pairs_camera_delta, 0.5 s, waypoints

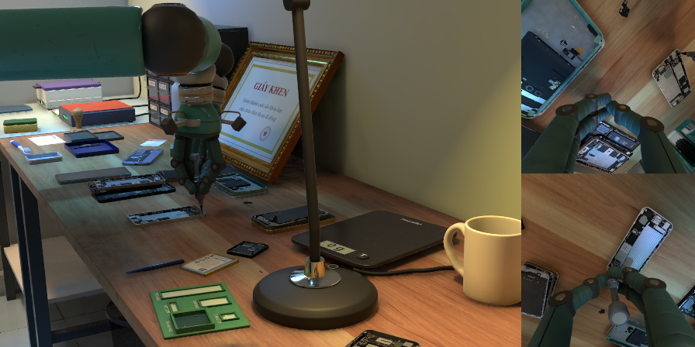R -107 20 1272, 3 97 24, -84 -11 53, 3, tips 0 -9 145, 12 9 146, -12 13 145. L -129 6 1426, -17 98 1, -34 -5 -94, 0, tips 0 6 145, 12 -4 146, -12 -3 146. Base. Camera 391, -2 -97 -25

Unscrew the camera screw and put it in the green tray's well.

R: position x=+0 y=+2 z=+1 rotation rx=+0.0 ry=+0.1 rz=+0.1 grip=-3 thumb thumb_x=+0 thumb_y=+21 thumb_z=-11 index index_x=+0 index_y=-10 index_z=-4 middle middle_x=+0 middle_y=-22 middle_z=-11 | L: position x=+0 y=+0 z=+0 thumb thumb_x=+0 thumb_y=-2 thumb_z=-1 index index_x=+0 index_y=+2 index_z=-1 middle middle_x=+0 middle_y=+2 middle_z=+0 | base forward=+0 left=+0 turn_left=+0.0
